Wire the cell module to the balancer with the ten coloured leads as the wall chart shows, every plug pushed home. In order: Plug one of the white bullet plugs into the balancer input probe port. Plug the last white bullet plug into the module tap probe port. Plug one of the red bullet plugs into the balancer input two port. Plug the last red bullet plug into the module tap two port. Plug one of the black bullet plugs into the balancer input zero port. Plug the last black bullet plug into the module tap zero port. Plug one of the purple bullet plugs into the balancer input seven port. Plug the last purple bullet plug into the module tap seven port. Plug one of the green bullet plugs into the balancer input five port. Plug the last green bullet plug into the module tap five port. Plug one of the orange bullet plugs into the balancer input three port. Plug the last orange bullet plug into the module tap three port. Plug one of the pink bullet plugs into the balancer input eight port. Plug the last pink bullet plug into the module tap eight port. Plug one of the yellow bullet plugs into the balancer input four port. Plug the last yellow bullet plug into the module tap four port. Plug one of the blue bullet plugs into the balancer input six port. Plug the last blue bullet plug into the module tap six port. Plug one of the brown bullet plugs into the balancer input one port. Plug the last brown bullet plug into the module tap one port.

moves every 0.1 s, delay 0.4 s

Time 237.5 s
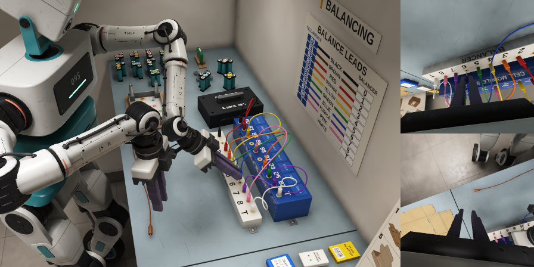C539 R476702426509600498526500597024e411637381 L532729480572569502498499600011e480643542

hold
hold
hold
hold
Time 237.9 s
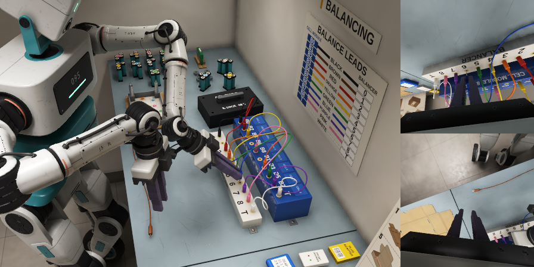C539 R476702426509600498526500597024e411637381 L532730480572570502498499600011e480643542

hold
hold
L501502500
L501504501
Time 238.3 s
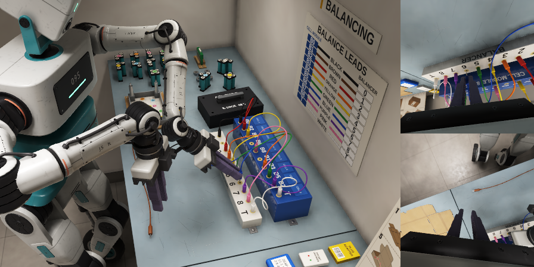C539 R476702426509600498526500597024e411637381 L532729480572570502498499600011e480643542

L500506501
L500507500
L500507500
L500506500
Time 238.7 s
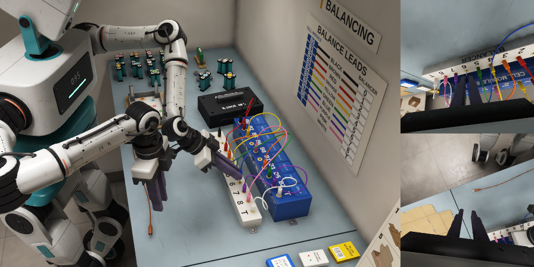C539 R476702426509600498526500597024e411637381 L532730480572570502498499600011e480643542

L500505500
hold
hold
hold
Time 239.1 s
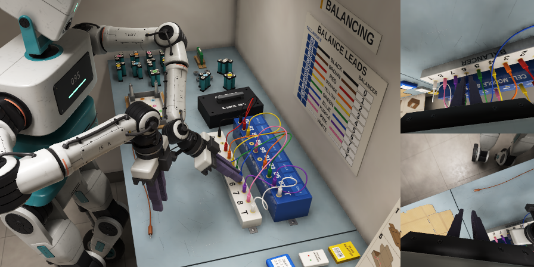C539 R476702426509600498526500597024e411637381 L533732480572569502498499600011e480645542

hold
hold
hold
L500510500
